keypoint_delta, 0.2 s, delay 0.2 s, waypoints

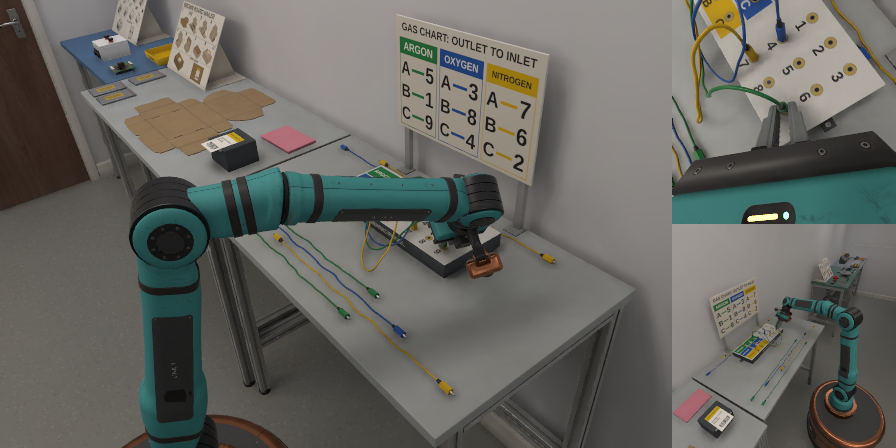R 181 769 1002, -15 82 55, 97 0 26, 13. Base. Camera 1717, -5 57 82, 100 8 0

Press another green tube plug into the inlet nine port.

R500515501513501501487501494 B500500500
